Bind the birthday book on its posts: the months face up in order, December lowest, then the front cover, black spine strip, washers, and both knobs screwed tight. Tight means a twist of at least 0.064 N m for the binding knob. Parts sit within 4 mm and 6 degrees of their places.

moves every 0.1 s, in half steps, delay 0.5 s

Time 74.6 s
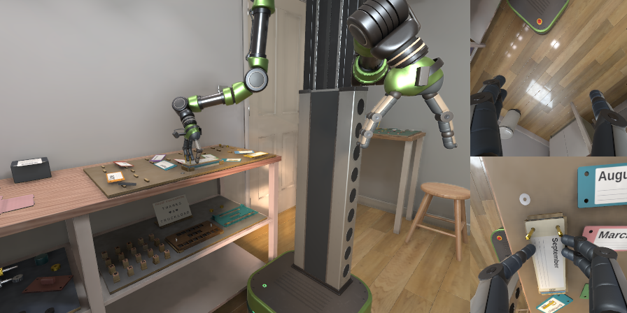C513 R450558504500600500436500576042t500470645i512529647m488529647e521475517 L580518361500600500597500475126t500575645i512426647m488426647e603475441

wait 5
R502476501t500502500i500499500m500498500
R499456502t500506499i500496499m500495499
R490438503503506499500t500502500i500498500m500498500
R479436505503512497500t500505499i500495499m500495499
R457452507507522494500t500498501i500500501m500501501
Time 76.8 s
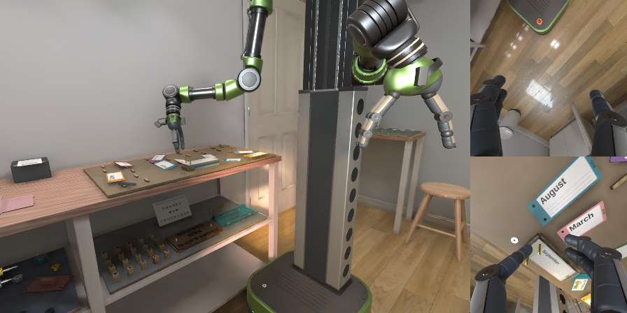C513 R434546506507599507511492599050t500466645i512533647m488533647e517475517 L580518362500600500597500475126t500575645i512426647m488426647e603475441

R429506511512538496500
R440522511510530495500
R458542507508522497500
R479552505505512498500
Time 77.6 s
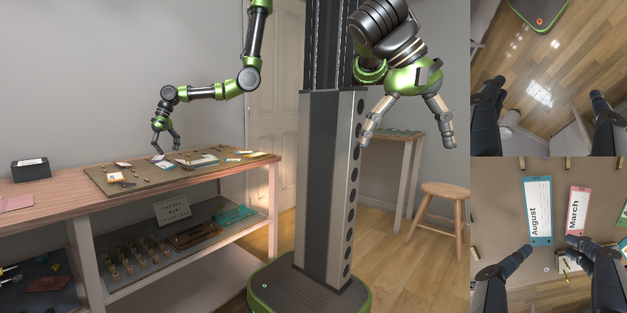C513 R420549508513598512575482564050t500466645i512533647m488533647e511474517 L580518361500600500597500475126t500575645i512426647m488426647e603475441

R502502501
R502500501
hold
hold
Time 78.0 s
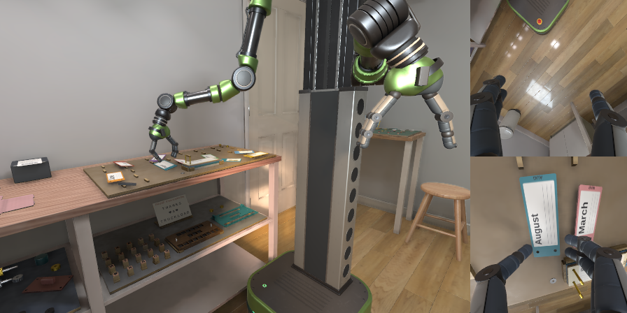C513 R419556508514598513576481562050t500466645i512533647m488533647e507474516 L580518362500600500597500475126t500575645i512426647m488426647e603475441

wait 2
R500512500
R499524497498500499500
R498530499
R502526501
R503520503
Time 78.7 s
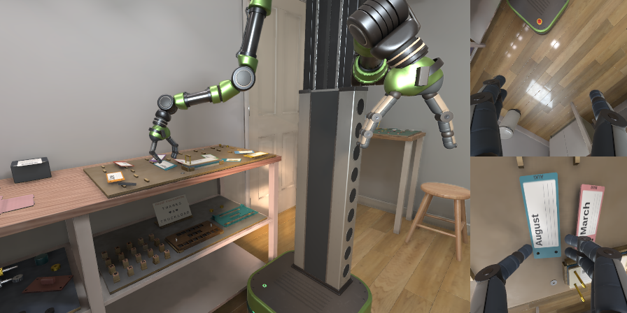C513 R419557509514598513576481562050t500466645i512533647m488533647e507473516 L580518361500600500597500475126t500575645i512426647m488426647e603475441

R504514501
hold
R502502501
hold
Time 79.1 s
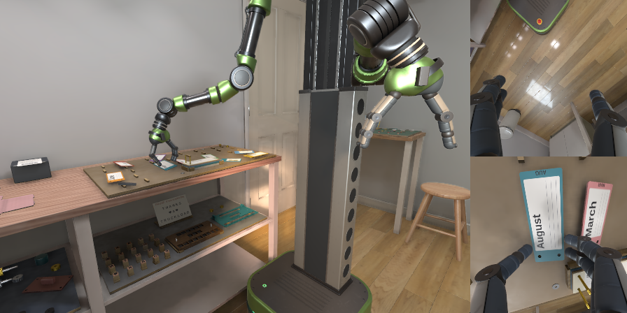C513 R418561508514598512576481562050t500466645i512533647m488533647e505473516 L580518361500600500597500475126t500575645i512426647m488426647e603475441

Rt500504500i500496500m500495500
Rt500505500i500495500m500494500
Ri500495500
Rt500505500i500495500m500494500
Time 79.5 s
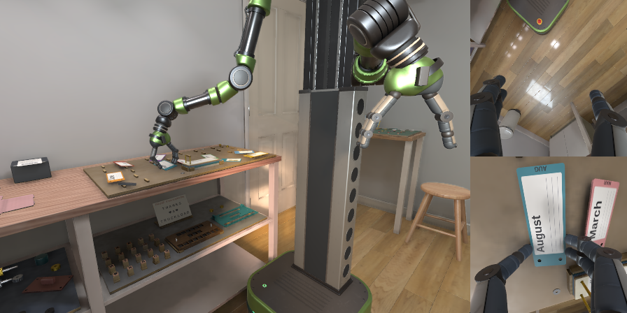C513 R419563508514598512576481562050t500466645i512533647m488533647e504473516 L580518362500600500597500475126t500575645i512426647m488426647e603475441

Rt500505500i500495500m500499500
Rt500505500i500499500
Rt500502499i500498499m500497499
Rt500506498i500494498m500493498
Rt500510497i500491497m500490497
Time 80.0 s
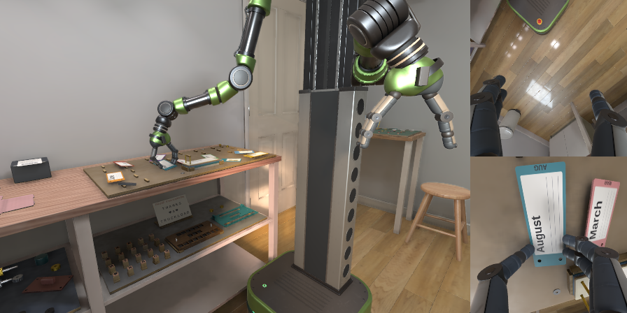C513 R419563508514598512576481562042t500470645i512529647m488529647e504473516 L580518361500600500597500475126t500575645i512426647m488426647e603475441

Rt500511497i500490498m500489497
hold
R502494501
R502488501
R502482501
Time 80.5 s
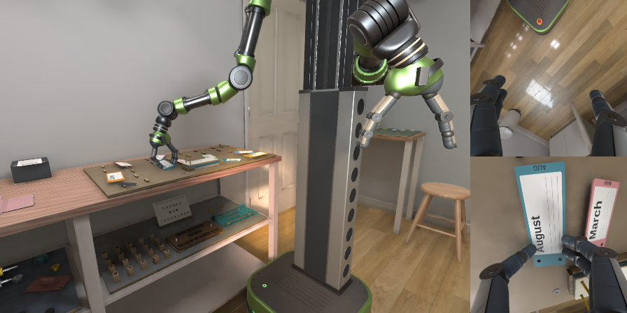C513 R419563508514598512576481562039t500472645i512528647m488528647e504473516 L580518361500600500597500475126t500575645i512426647m488426647e603475441

R502476501
R504476501
R502476501
R502484501
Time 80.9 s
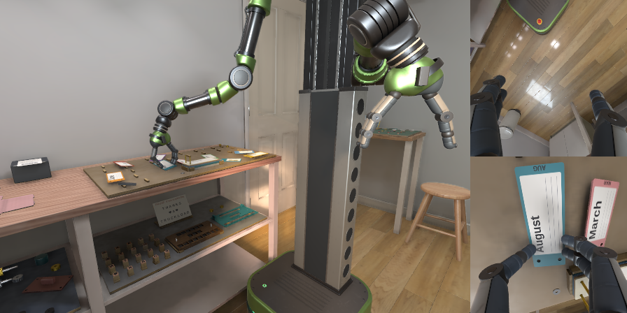C513 R419562508514598512576481562039t500472645i512528647m488528647e505473516 L580518361500600500597500475126t500575645i512426647m488426647e603475441

hold
hold
hold
R502478501
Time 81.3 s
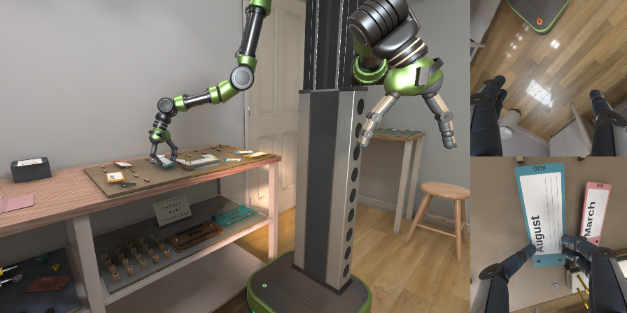C513 R419559508514598512576481562039t500472645i512528647m488528647e506473516 L580518362500600500597500475126t500575645i512426647m488426647e603475441

R502458501
R502430501
R506416500500498500500
R522424498497488501500
R545444496492478503500
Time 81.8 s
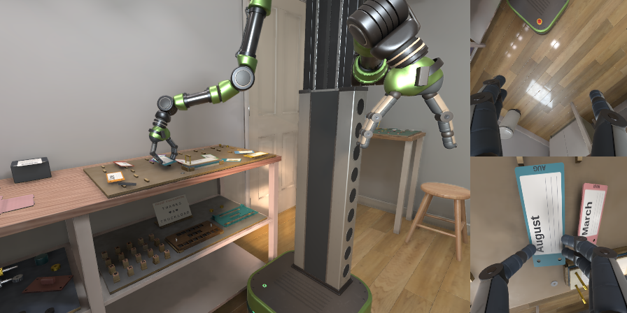C513 R419557508514598512576481562039t500472645i512528647m488528647e507473516 L580518362500600500597500475126t500575645i512426647m488426647e603475441

R562468495490470505500
R572484492488466504500
R574494493490466505500
R568498492490460505500
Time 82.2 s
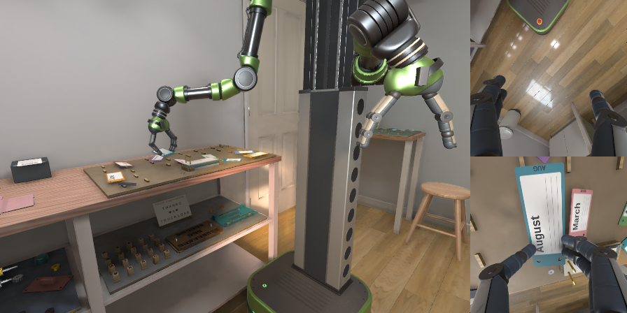C513 R420545508514598512575482563039t500472645i512528647m488528647e511474517 L580518361500600500597500475126t500575645i512426647m488426647e603475441

R547500495489436500500
R524500499491408496500
R506500500491388494500
R500500500490378492500
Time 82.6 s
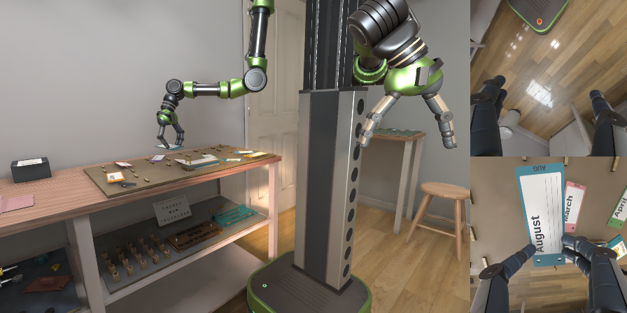C513 R431540507509599508562488577039t500472645i512528647m488528647e523475517 L580518362500600500597500475126t500575645i512426647m488426647e603475441

R498500499490376492500
R497498501492380493500
R494500500494404498500
R486500499497428503500
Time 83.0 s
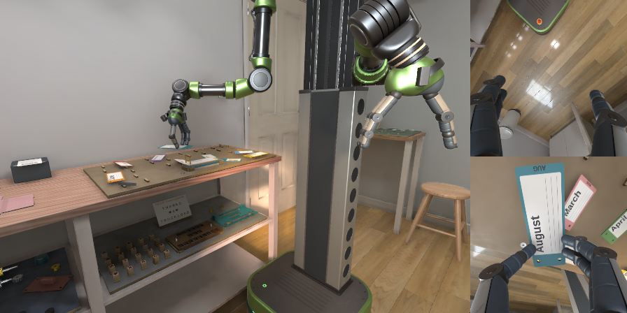C513 R437541506506600506519493598039t500472645i512528647m488528647e523475517 L580518361500600500597500475126t500575645i512426647m488426647e603475441

R475504497499448508500
R467506496499454513500
R465508495500456515500
R467508496500456515500
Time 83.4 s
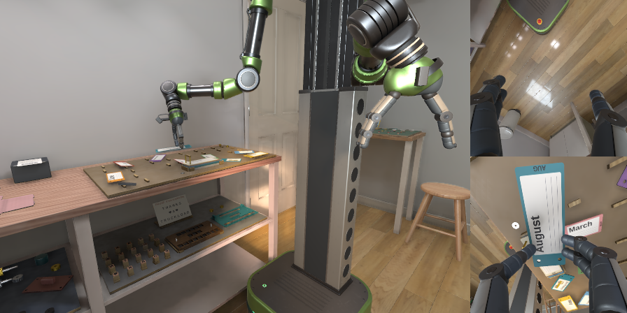C513 R436541506505600506451497587039t500472645i512528647m488528647e510474517 L580518362500600500597500475126t500575645i512426647m488426647e603475441

R469506496501458513500
R472504495503456514500
R478504496504456512500
R482504497504456512500
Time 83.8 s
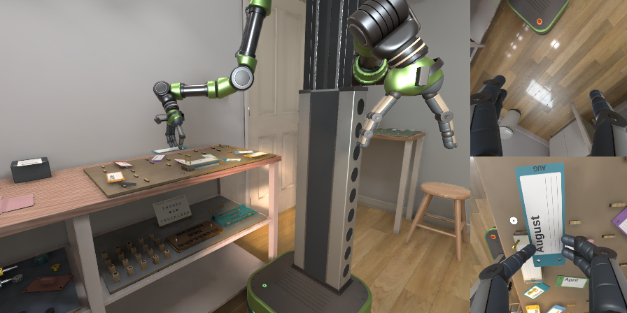C513 R431542505497600506427494568039t500472645i512528647m488528647e505473517 L580518362500600500597500475126t500575645i512426647m488426647e603475441

R482504497505456510500
R484504498505454509500
R487502499506454507500
R492502499507454505500
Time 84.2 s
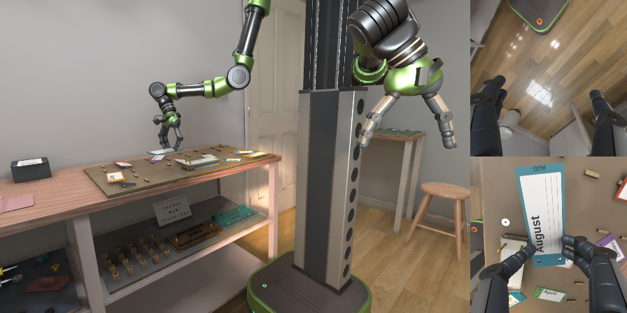C513 R425543504488599505413487547039t500472645i512528647m488528647e502472516 L580518361500600500597500475126t500575645i512426647m488426647e603475441

R494500500507456505500
R494500498507456503500
R498500499507456503500
R500500500506456500500
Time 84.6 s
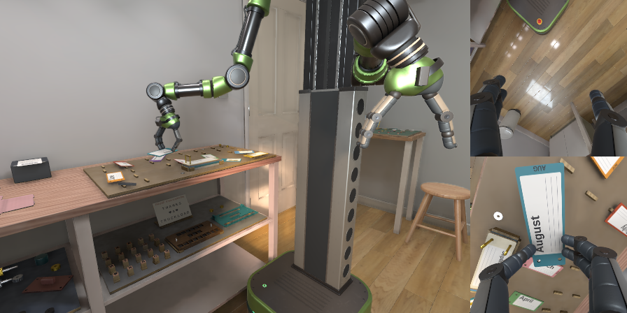C513 R422544504481598503404481521039t500472645i512528647m488528647e500472514 L580518361500600500597500475126t500575645i512426647m488426647e603475441

R502498501504470500500
hold
R502498501502496501500
hold
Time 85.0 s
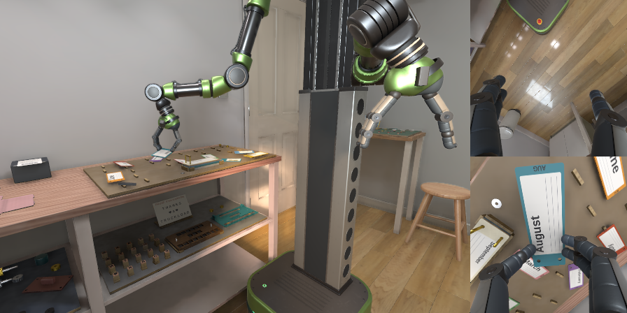C513 R420545504478598502403478494039t500472645i512528647m488528647e499471513 L580518361500600500597500475126t500575645i512426647m488426647e603475441

hold
R502498501503484499500
R504498501505470498500
R508498501506458496500
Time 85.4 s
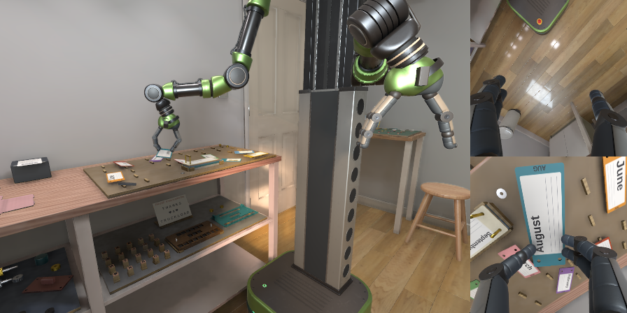C513 R420545504478598501404479480039t500472645i512528647m488528647e500471513 L580518361500600500597500475126t500575645i512426647m488426647e603475441

R510496502509456495500
R513496501509454495500
R514494501509454493500
R518494503508456490500
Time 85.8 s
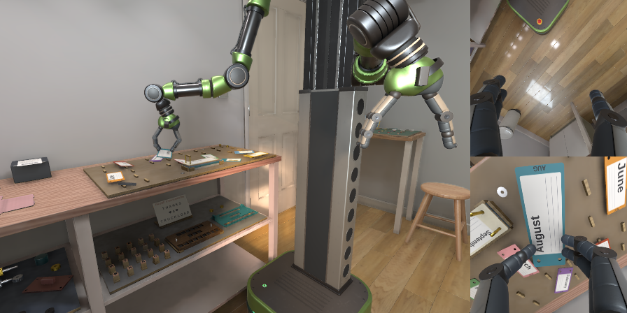C513 R420545504479598501406480472039t500472645i512528647m488528647e500471513 L580518362500600500597500475126t500575645i512426647m488426647e603475441

R520494504508456490500
R522494504507456488500
R526494506508456486500
R528492505508458486500
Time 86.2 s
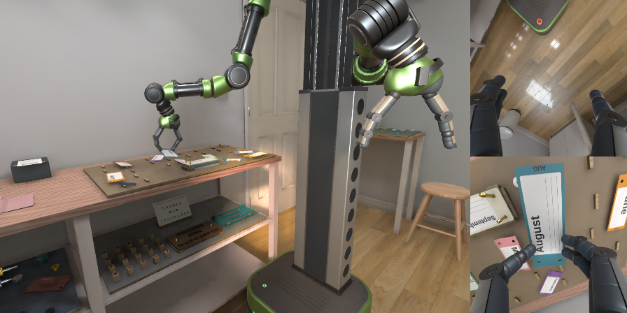C513 R422544504482598500417485447039t500472645i512528647m488528647e501472512 L580518361500600500597500475126t500575645i512426647m488426647e603475441

R532490506508458484500
R534490507508458484500
R536490506507458481500
R538490507505458481500
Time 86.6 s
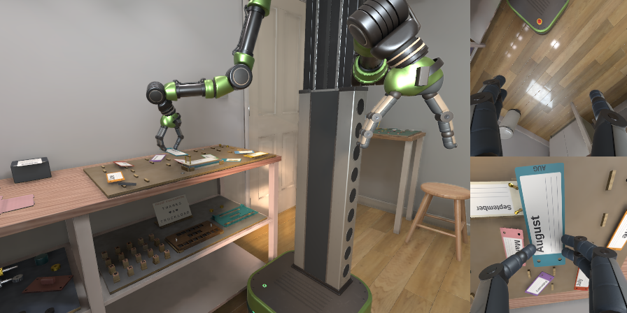C513 R426543504489599500433493426039t500472645i512528647m488528647e503472511 L580518361500600500597500475126t500575645i512426647m488426647e603475441

R536490506503454482500
R528494505501432486500
R514496503497406490500
R507498503494386493500
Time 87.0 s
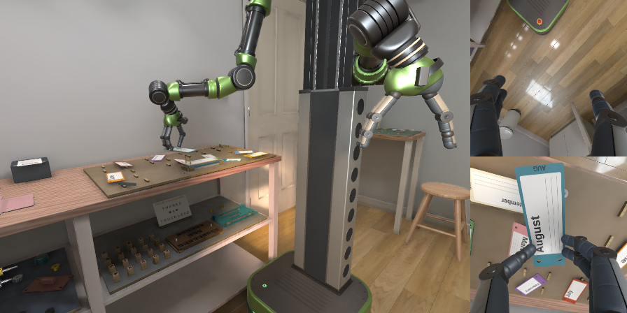C513 R431542505499600504454503411039t500472645i512528647m488528647e506473511 L580518361500600500597500475126t500575645i512426647m488426647e603475441

R506498500491384494500
R524496499494408498500
R544498498494436504500
R561500494493458506500
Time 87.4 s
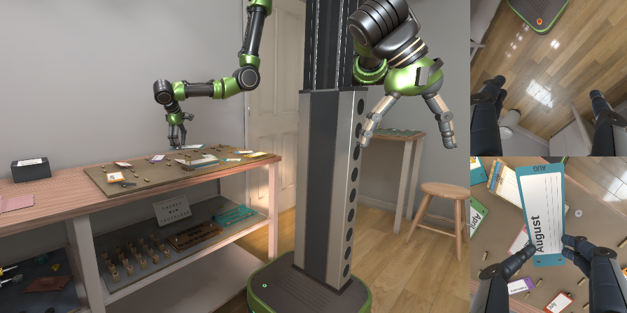C513 R436541506506600505483506402039t500472645i512528647m488528647e510474512 L580518361500600500597500475126t500575645i512426647m488426647e603475441

R568502492491466507500
R562508495491470507500
R551518496493476506500
R531528497
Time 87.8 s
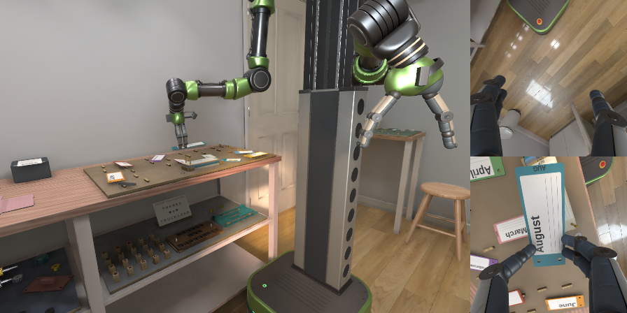C513 R439541505505600505547502412039t500472645i512528647m488528647e525476517 L580518361500600500597500475126t500575645i512426647m488426647e603475441

R515534500497494501500
R504530501
R500520500
R500508500
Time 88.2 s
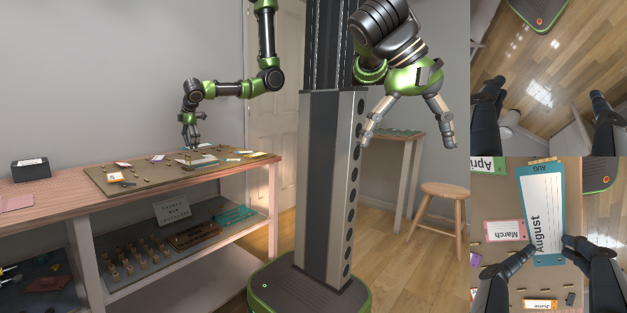C513 R450542504501600501563500422039t500472645i512528647m488528647e540475522 L580518361500600500597500475126t500575645i512426647m488426647e603475441

hold
hold
hold
hold
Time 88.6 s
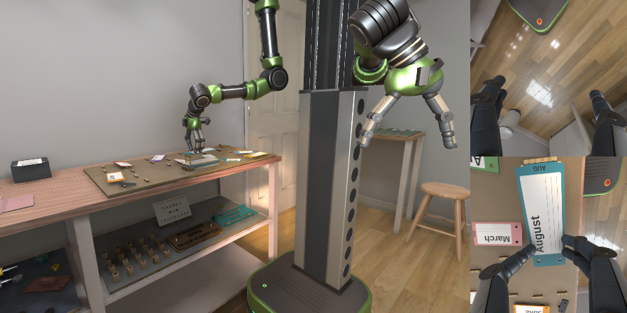C513 R452547504500600500565500424039t500472645i512528647m488528647e541474523 L580518361500600500597500475126t500575645i512426647m488426647e603475441

hold
hold
hold
hold
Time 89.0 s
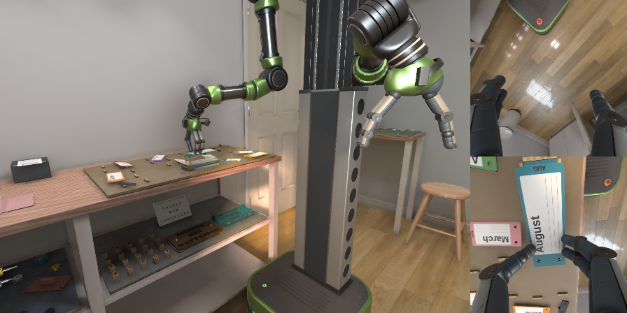C513 R452548503500600500565500424039t500472645i512528647m488528647e541474523 L580518361500600500597500475126t500575645i512426647m488426647e603475441

hold
R498500499
R496502499
R496502499
R498504499
R500504500
R502506501
R502508501
R502514501
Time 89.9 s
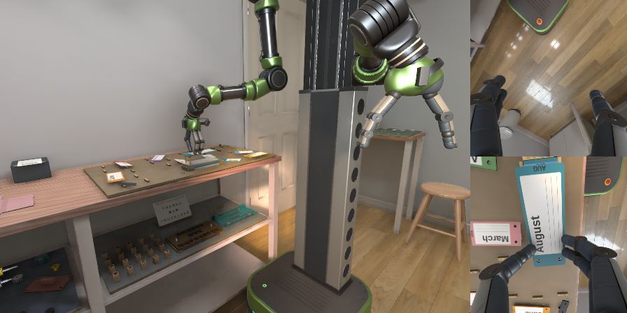C513 R451548503500600500565500424039t500472645i512528647m488528647e540474523 L580518361500600500597500475126t500575645i512426647m488426647e603475441

R501522503
R501530503
R501532503
R500530500
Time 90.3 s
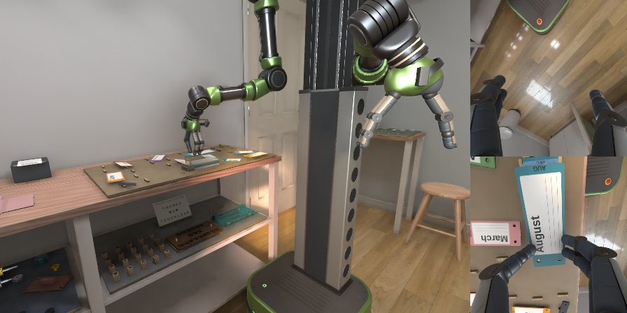C513 R451549503500600500565500424039t500472645i512528647m488528647e540475523 L580518361500600500597500475126t500575645i512426647m488426647e603475441

R500522500
R502514501
Rt500507498i500494498m500494498
Rt500499499i500502499m500501499
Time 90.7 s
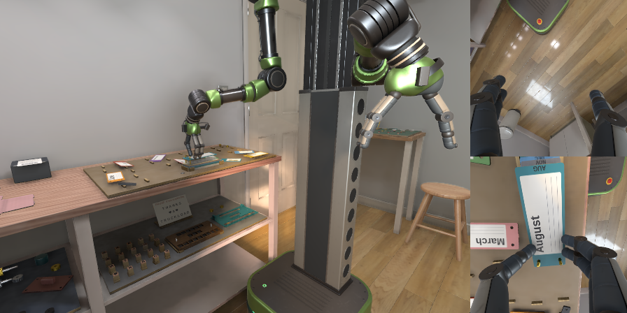C513 R451554503500600500565500424039t500472645i512528647m488528647e539475522 L580518361500600500597500475126t500575645i512426647m488426647e603475441

Rt500493500i500507500m500507500
Rt500492500i500508500m500508500
Ri500506500m500506500
Ri500502500
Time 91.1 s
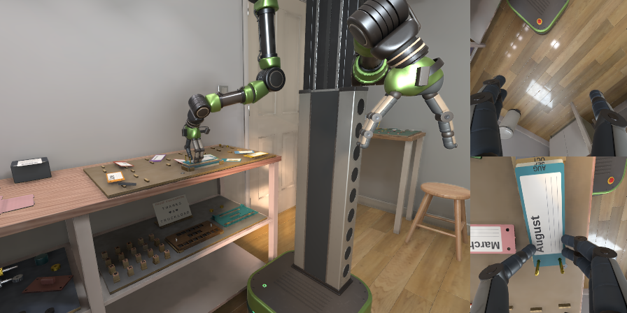C513 R451557503500600500565500424039t500471645i512528647m488528647e538475522 L580518361500600500597500475126t500575645i512426647m488426647e603475441

hold
hold
hold
hold
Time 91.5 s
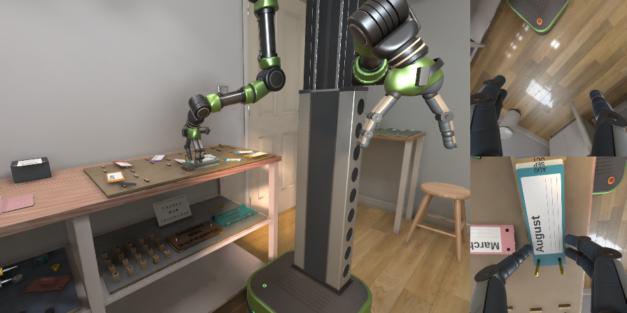C513 R451557503500600500565500424053t500465645i512535647m488534647e538475522 L580518361500600500597500475126t500575645i512426647m488426647e603475441

hold
R499498502
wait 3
R502474501t500502500i500498500m500498500
R500450504t500503500i500497500
R498436521499510502500i500498500
R494442543499522502500t500503500i500497500m500497500
R491460567497534503500t500500501i500501500m500499500
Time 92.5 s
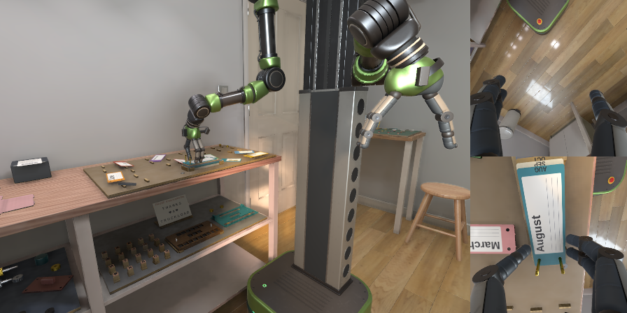C513 R451557503500600500565500424054t500464645i512535647m488535646e538475522 L580518361500600500597500475126t500575645i512426647m488426647e603475441

R486478585497542503500i500501500
R484492595495546502500i500501500
R483496597497546503500
R483498597497546503500
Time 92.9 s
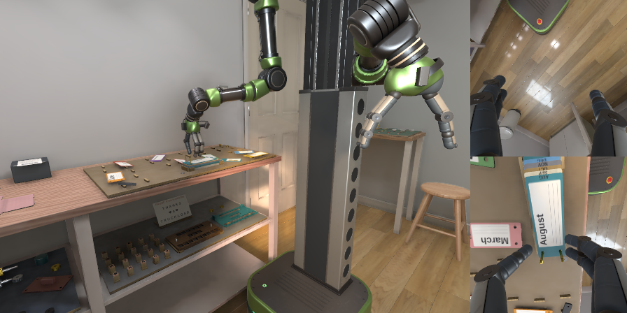C513 R450548506499600500561500421049t500466645i512533647m488533646e540474522 L580518361500600500597500475126t500575645i512426647m488426647e603475441

R483496597497548503500
R483496597495548502500
R483496597496548500500
R483498597496546500500
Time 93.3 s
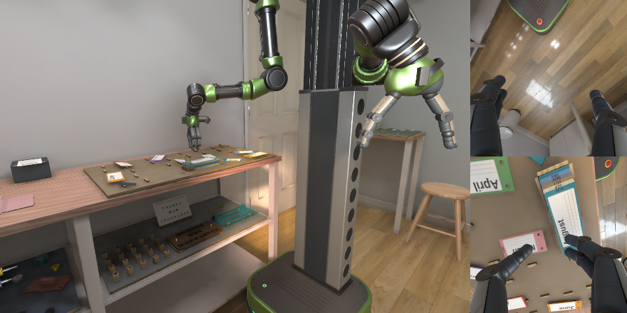C513 R447545521497600497539498408050t500466646i512533647m488533646e540475519 L580518361500600500597500475126t500575645i512426647m488426647e603475441

R483498597496546500500
R483498597493546502500
R483496597493548502500
R483496597494546500500
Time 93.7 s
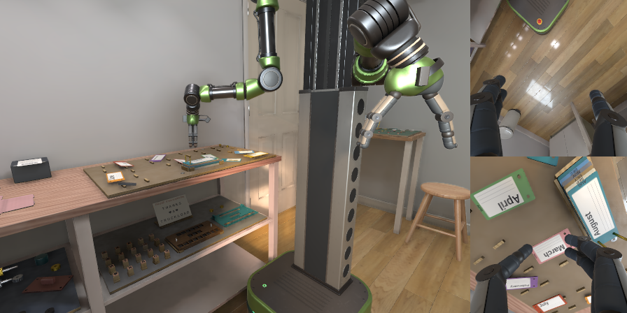C513 R444545538495600494511495401050t500466646i512533647m488533646e534475517 L580518361500600500597500475126t500575645i512426647m488426647e603475441

R483496597494546500500
R483496597494546500500
R483496597494548500500
R483496597493548497500
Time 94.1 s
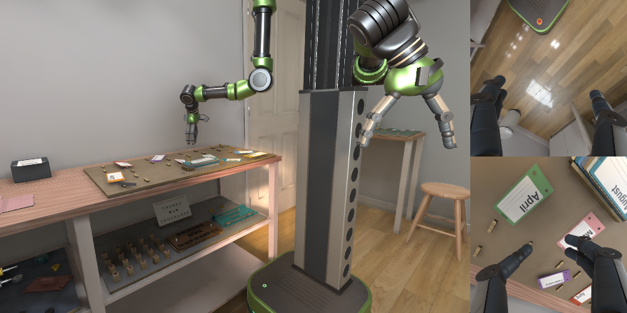C513 R442545552493599492486491401050t500466646i512533647m488533646e527476517 L580518361500600500597500475126t500575645i512426647m488426647e603475441

R483496597493546497500
R485496593493544497500
R487496587492542499500
R488496573494536500500
